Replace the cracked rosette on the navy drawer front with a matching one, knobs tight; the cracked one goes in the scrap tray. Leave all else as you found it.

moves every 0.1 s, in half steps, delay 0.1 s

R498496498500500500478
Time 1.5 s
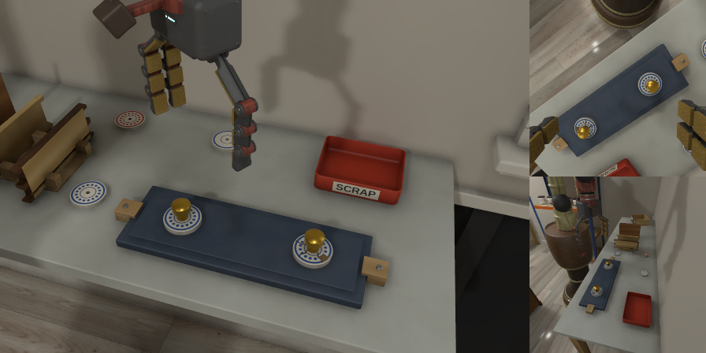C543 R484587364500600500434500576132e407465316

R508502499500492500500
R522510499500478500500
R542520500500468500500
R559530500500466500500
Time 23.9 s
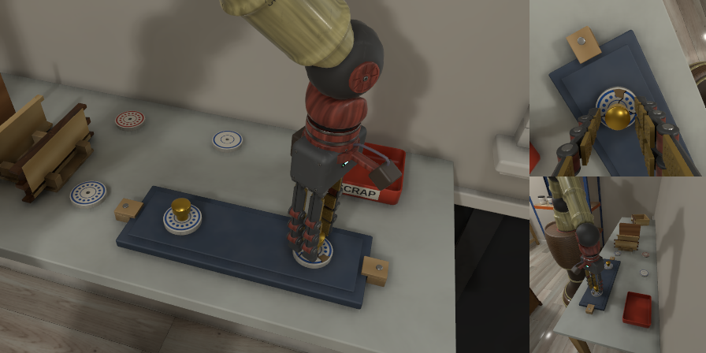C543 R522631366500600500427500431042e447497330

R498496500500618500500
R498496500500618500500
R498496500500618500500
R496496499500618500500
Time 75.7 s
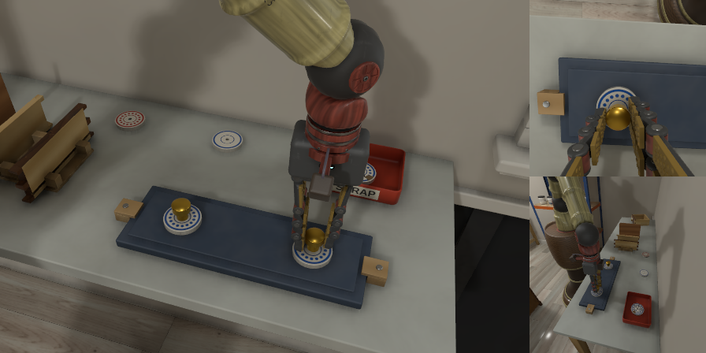C543 R522631365500600500407500538027e447497330

R498498500498618500500
R498498500500618500500
R498498500500618500500
R498498500498618500500
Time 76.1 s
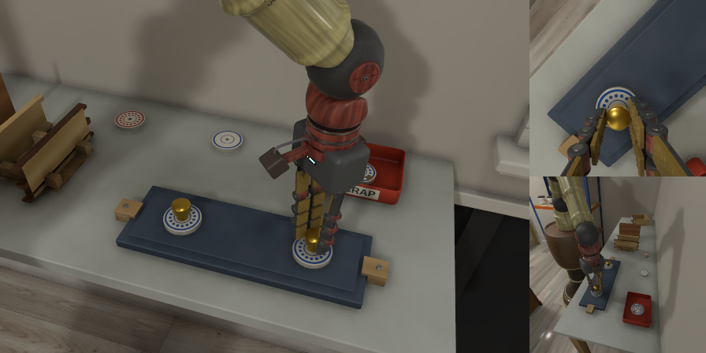C543 R522631365500600500456500590027e447497330

R498498500498618500500
R498498500498618500500
R498498500498618500500
R498498500498618500500
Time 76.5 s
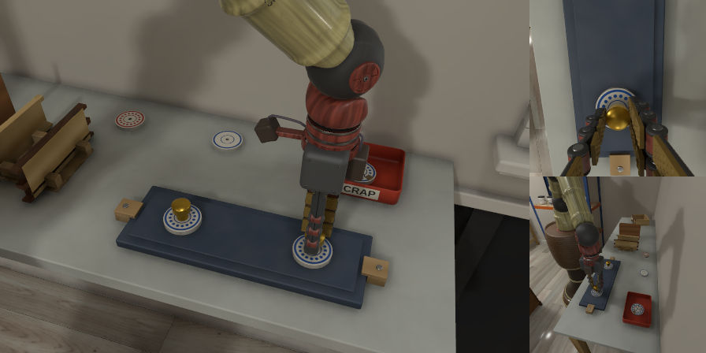C543 R522631366500600500537500593027e447497330

R498498500498618500500
R498498500498618500500
R498498500498616500500
R498498498498616500500
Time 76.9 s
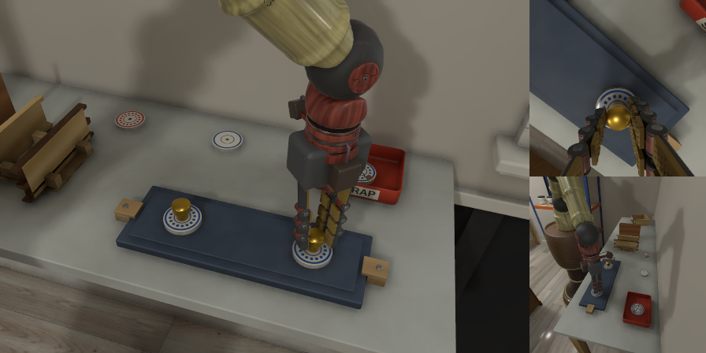C543 R522631366500600500594500535027e447497330

R498498498498618500500
R498498498500618500500
R498498498500618500500
R498498498498610500515
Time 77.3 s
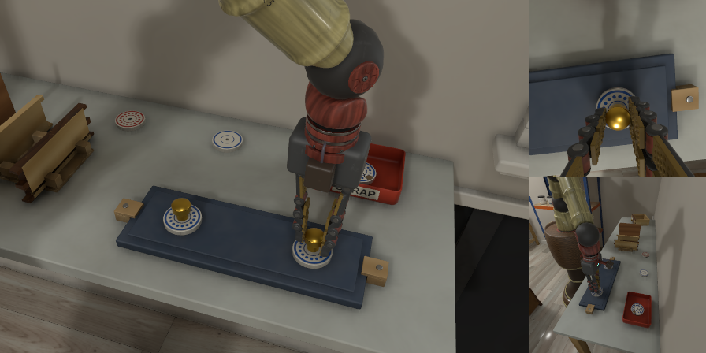C543 R522631366500600501589500455027e447497330

R498498498498574500500
R498498498500534500500
R498498498500510500500
hold
